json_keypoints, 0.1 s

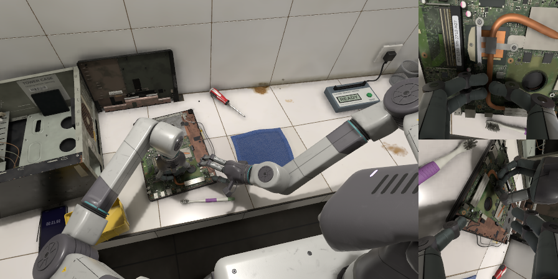R 476 99 64, 52 63 -58, 36 45 82, 69, tips 0 -43 145, 12 44 147, -12 44 147. L 506 222 17, 0 4 -100, 10 -99 -4, 1, tips 0 9 128, 12 -8 130, -12 -8 130. Camera 77 196 892, 53 -12 -84, -21 -98 1
{"right": {"points": [414.3, 23.3, 133.1, 459.9, 79.5, 27.4, 492.5, 119.4, 100.5], "thumb": [0.0, -42.6, 144.9], "index": [11.5, 43.9, 146.6], "middle": [-11.5, 43.9, 146.6]}, "left": {"points": [506.2, 218.1, 136.4, 507.1, 212.0, 16.1, 505.1, 232.7, 16.9], "thumb": [0.0, 9.5, 127.9], "index": [11.5, -8.4, 129.9], "middle": [-11.5, -8.4, 129.8]}}

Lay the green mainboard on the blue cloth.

{"right": {"points": [414.5, 22.4, 124.7, 455.8, 73.3, 9.2, 497.3, 123.8, 102.2], "thumb": [0.0, -66.0, 143.1], "index": [11.5, 44.0, 146.7], "middle": [-11.5, 44.0, 146.7]}, "left": {"points": [506.8, 217.3, 140.9, 507.6, 211.6, 20.6, 505.7, 231.5, 21.3], "thumb": [0.0, 9.4, 127.9], "index": [11.5, -6.4, 129.4], "middle": [-11.5, -7.4, 129.4]}}
